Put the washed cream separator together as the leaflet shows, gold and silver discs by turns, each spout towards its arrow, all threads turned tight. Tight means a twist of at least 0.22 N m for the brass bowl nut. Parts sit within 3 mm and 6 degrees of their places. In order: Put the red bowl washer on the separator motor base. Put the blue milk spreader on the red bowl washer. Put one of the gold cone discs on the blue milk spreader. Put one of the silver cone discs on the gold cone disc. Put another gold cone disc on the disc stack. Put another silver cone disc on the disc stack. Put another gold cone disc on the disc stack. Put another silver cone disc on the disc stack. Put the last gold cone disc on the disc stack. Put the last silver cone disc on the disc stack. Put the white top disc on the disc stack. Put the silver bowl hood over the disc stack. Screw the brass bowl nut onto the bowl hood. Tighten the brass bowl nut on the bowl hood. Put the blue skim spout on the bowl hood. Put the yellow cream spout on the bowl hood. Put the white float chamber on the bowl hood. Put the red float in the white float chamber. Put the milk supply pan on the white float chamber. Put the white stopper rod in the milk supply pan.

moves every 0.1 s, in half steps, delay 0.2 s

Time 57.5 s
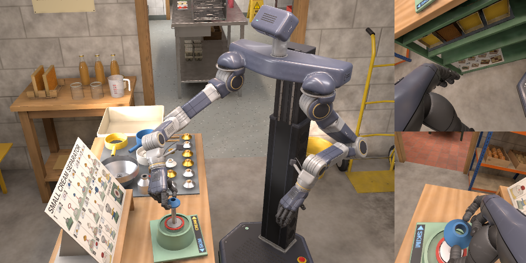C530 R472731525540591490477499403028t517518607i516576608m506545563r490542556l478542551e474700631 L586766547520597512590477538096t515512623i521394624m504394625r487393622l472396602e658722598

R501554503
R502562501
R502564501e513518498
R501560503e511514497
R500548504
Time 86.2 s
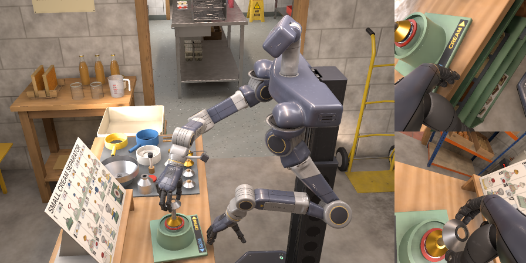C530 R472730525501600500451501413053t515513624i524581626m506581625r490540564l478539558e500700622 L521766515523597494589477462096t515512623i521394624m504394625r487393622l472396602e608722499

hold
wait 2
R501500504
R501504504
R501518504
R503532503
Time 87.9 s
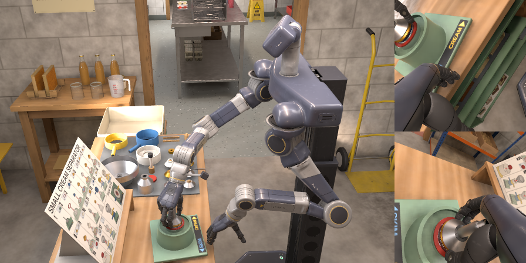C530 R472749526501600500451501413053t515513624i524581626m506581625r490540564l478539558e504708623 L521766515523597494589477462096t515512623i521394624m504394625r487393622l472396602e608722499

hold
Rt501502500
Rt500501500i500499500
Rt500499500i500501500m500501500
R501498502t500498500i500503500m500503500
Rt500496500i500504500m500504500
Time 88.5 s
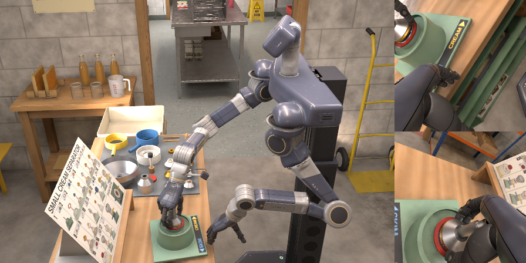C530 R472749526501600500451501413054t515512624i524581626m506582625r490540564l478539558e504708624 L521766515523597494589477462096t515512623i521394624m504394625r487393622l472396602e608722499

Rt500494500i500506500m500506500
R503498501t500493500i500507500m500507500r500500501l500500501
Rm500505500r500500502
Rt500497500l501500502
hold
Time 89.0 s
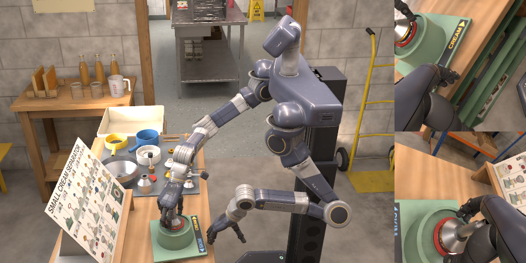C530 R472749526501600500451500413069t515505624i524589626m506589625r490540564l478539558e504708624 L521766515523597494589477462096t515512623i521394624m504394625r487393622l472396602e608722499

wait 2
R501494502
R503476501
R503454501
R503432503
R503414508
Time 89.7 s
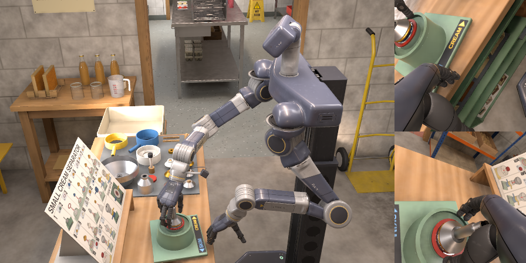C530 R472746525501600500451500413072t515503624i524590626m506591625r490540566l479539560e504707623 L521766515523597494589477462096t515512623i521394624m504394625r487393622l472396602e608722499

R504408532e479466518
R504416564e481476544
R507440597e494498571
R511466621e511518591
R510488632e527530601
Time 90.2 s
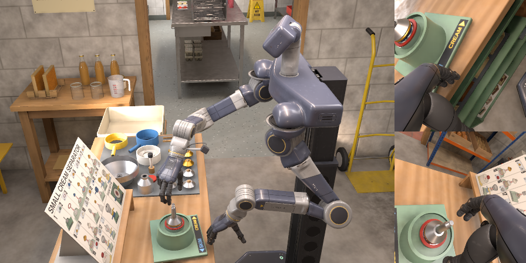C530 R472724535500600500451500413072t515503624i524590626m506591625r490540566l479539560e499700628 L521766515523597494589477462096t515512623i521394624m504394625r487393622l472396602e608722499

R511500633e540534601
R512508631e551536597
R512514631e562538591
R510518632e572538583
R512522631e584538575
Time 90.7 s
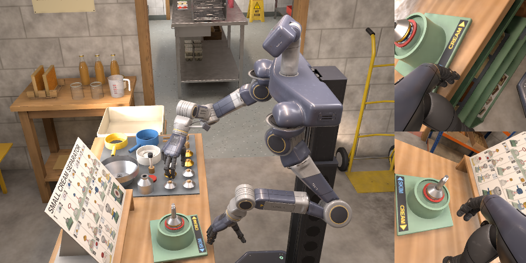C530 R475723573500600499451499413072t515503624i524590626m506591625r490540566l479539560e511710659 L521766515523597494589477462096t515512623i521394624m504394625r487393622l472396602e608722499

R511526629e591536564
R511528629e594532553
R511530627e594530540
R511534627500500500500e592526530
R510536625
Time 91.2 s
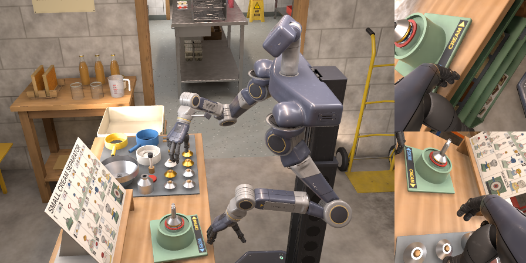C530 R477729605500600500451500413072t515503624i524590626m506591625r490540566l479539560e531718673 L521766516523597494589477462096t515512623i521394624m504394625r487393622l472396602e608722499

R510538625
R510542623
R509546621
R510550619500500500500e547502508
R509556615e539498508
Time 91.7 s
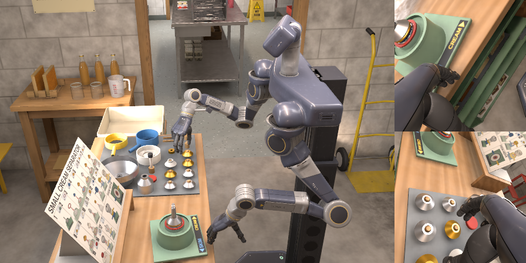C530 R479739638500600499451499413072t515503624i524590626m506591625r490540566l479539560e554724678 L521766516523597494589477462096t515512623i521394624m504394625r487393622l472396602e608722499

R508564607e529498505
R508570594e520500502
R508570561e513504496
R505564528
R503554508
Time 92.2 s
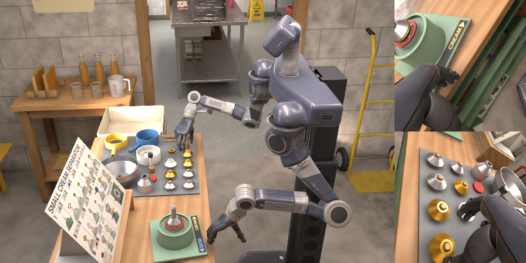C530 R482759668500600498451498413072t515503624i524590626m506591625r490540566l479539560e564725678 L521766516523597494589477462096t515512623i521394624m504394625r487393622l472396602e607722499

R501544502
R502524499501500502500
hold
R502498499
R501498497500500500500
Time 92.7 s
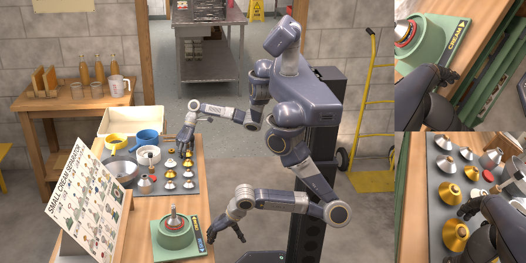C530 R482768669499600499451498413072t515503624i524590626m506591625r490540566l479539560e564727676 L521766516523597494589477462096t515512623i521394624m504394625r487393622l472396602e607722499

Rt500505500i500496500m500496500
R501498497t500512500i500489500m500488500
R499498496t500502500i499500500m500499500
Rt500502500i499500500m500499500r500500499l500500499
R501498497t500504500i500496500m500496500r500500501l500499500
Rt500504500i500496500m500495500r500500501l500500501
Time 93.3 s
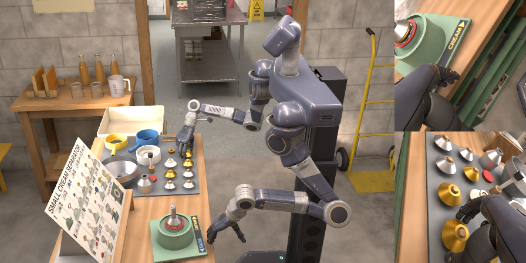C530 R481768668499600499451498413061t515510624i524586626m506585625r490540566l479539560e564727675 L521766516523597494589477462096t515512623i521394624m504394625r487393622l472396602e607722499

Rt500504500i500496500m500495500l500500501
Rt500501500i500500499m500499500r500500499
Rr500500498l500500498
Ri500501500
Rt500503500i500499501r500501498
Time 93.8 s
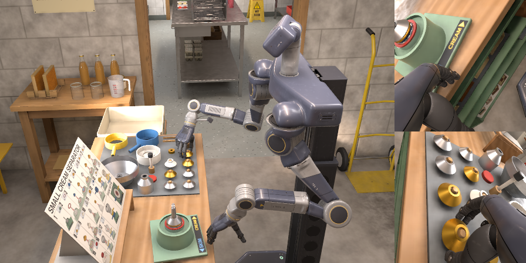C530 R481768668499600499451498413054t515512624i524582625m506581626r490540566l479539560e564727675 L521766516523597494589477462096t515512623i521394624m504394625r487393622l472396602e607722499

Rl500500499
Ri500499500
Rt500502500m500498500
hold
hold
R503498497m500499499
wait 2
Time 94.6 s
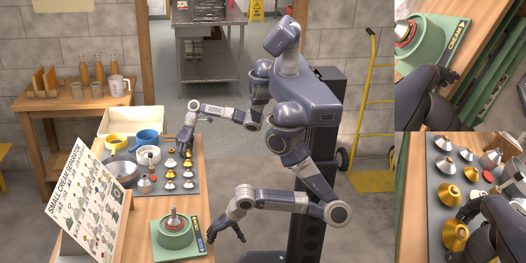C530 R481768668499600499451498413054t515512625i524582625m506581626r490541564l478539558e564727675 L521766516523597494589477462096t515512623i521394624m504394625r487393622l472396602e607722499

hold
R501478497
R500454494
R499430471
R498416444t500502500i500499500m500499500e490490514
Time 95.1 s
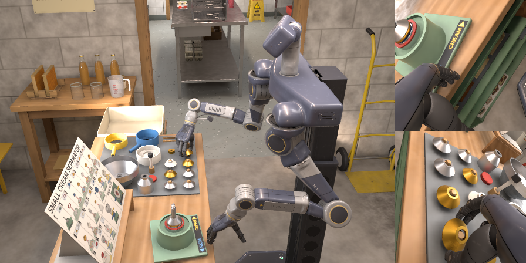C530 R481763668499600499451498413052t515514625i524581625m506580625r490541564l478539558e564727676 L521766516523597494589477462096t515512623i521394624m504394625r487393622l472396602e607722499

R498420418t500501500i500497500r500499503l501500502e484492509
R499454439t500502500i500499500r500499502l501500501
R501486477t500499500i500499500r500500502l500500501
Rt500499500i500499500
hold
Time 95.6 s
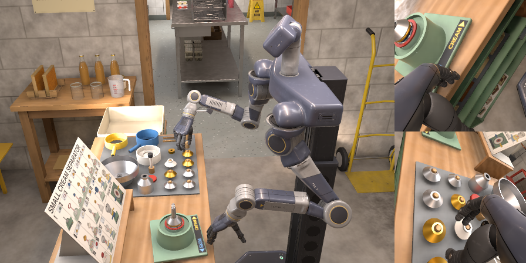C530 R480748654499600499451499413049t515515625i524580625m506579625r490540566l479539559e561725678 L521766516523597494589477462096t515512623i521394624m504394625r487393622l472396602e607722499

R503496503t500494500i500506500m500506501
R503484509t500489500i500511500m500511501
R504484524i500510500m500510500
R506508549
R507536565
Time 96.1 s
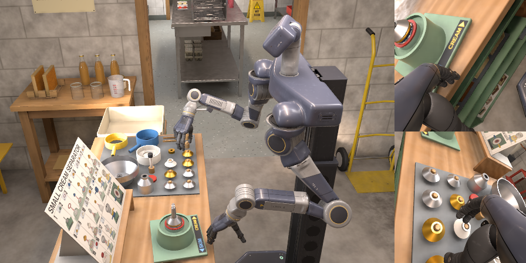C530 R481747656499600499451499413066t515507625i524587626m506588626r490540566l478539559e561725678 L521766516523597494589477462096t515512623i521394624m504394625r487393622l472396602e607722499

R508554556
R506560536
R504550518
R501534504
R502516499
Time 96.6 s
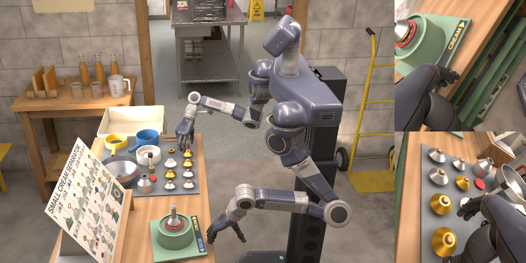C530 R482758669499600498451498413072t515503625i524590626m506591625r490540566l478539559e564725678 L521766516523597494589477462096t515512623i521394624m504394625r487393622l472396602e607722499

hold
hold
R502510499t500501500i500499500m500498500e504500501
R501522497t500502500m500499500r500500499e506502498
R503528497m500499500r500500498l501500499
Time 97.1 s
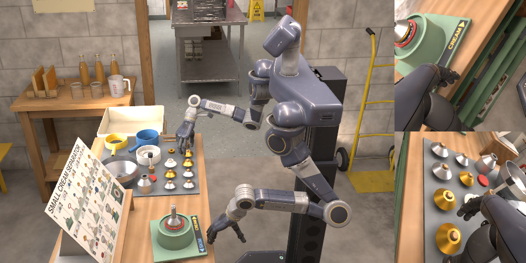C530 R482762669499600499451498413072t515504625i524590626m506591625r490540566l478539559e564726677 L521766516523597494589477462096t515512623i521394624m504394625r487393622l472396602e607722499

R502526499m500499500r499500500l501500500
R502516499t500501500m500498500r500500499l500500499
Rt500502500m500499500r500500501l500500501
Rt499500500i500499500
Rt500499500
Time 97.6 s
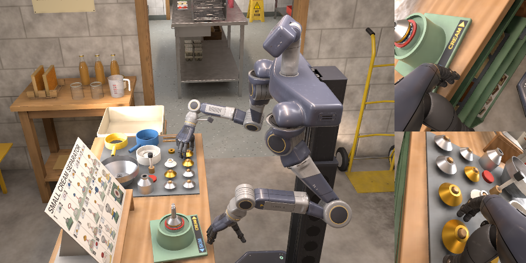C530 R482768668499600499451498413069t515505625i524589626m506588625r490540565l479539559e565727675 L521766516523597494589477462096t515512623i521394624m504394625r487393622l472396602e607722499

Rt500503500i500497500m500496500
R503498501t500506500i500490500m500495500
Rt500504500i500495500m500495500
Rt500504500i500496500m500495500
Rt500504500i500497500m500495500
hold
Rt500501500i500499500m500499500
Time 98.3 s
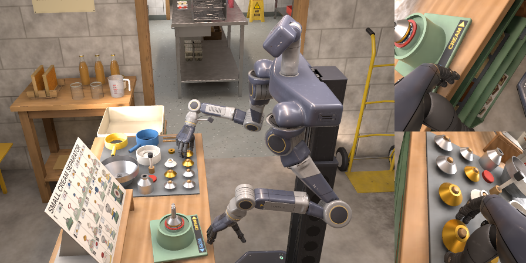C530 R482768669499600499451498413057t515510625i524582626m506582625r490540566l479539560e565727675 L521766516523597494589477462096t515512623i521394624m504394625r487393622l472396602e607722499

Rr500500499l500500499
Rr500500498l500500498
Rt500502500m500499500
Ri500499500
Rt500503500r500500499
hold
R502496499
R502478499
R502456493
R499436466
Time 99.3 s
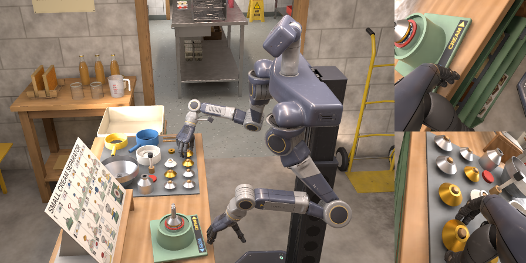C530 R482767669499600499451498413053t515512625i524580626m506580626r490540564l479539558e565727675 L521766516523597494589477462096t515512623i521394624m504394625r487393622l472396602e607722499

R497424434
R496430406e487500498
R495440390e479502494
R494450382e470504493
R494454380e460502492
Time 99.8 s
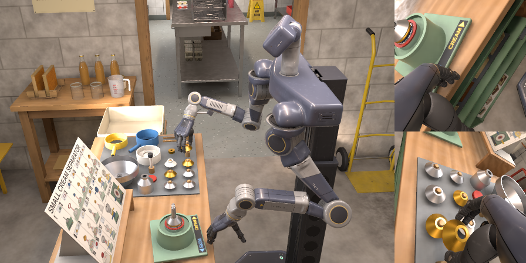C530 R481750653499600499451499413053t515512625i524580626m506580626r490540564l479539558e563726676 L521766516523597494589477462096t515512623i521394624m504394625r487393622l472396602e607722499

R493458378e451496493
R493460378e441492492
R493462378e432488491
R493464378e422484486
R492466376e415480478
